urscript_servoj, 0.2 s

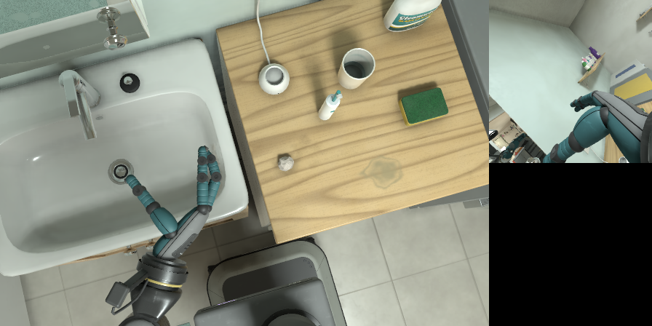R joints -24 -23 18 109 95 -73 -2, 416 102 1380, 100 9 3, 9 -100 3, 81, tips 13 -10 103, 18 89 104, 3 90 105. Torso joints 535. Camera 308 26 2039, 13 -3 -99, -27 -96 -1
servoj([-0.4188, -0.3953, 0.3225, 1.9084, 1.6582, -1.2740, -0.0329])
rq_move(0)
set_thumb([0.013, -0.010, 0.103])
set_index([0.018, 0.089, 0.104])
set_middle([0.003, 0.090, 0.105])
set_torso([0.535])

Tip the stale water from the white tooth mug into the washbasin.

servoj([-0.4184, -0.3933, 0.3227, 1.9068, 1.6571, -1.2740, -0.0326])
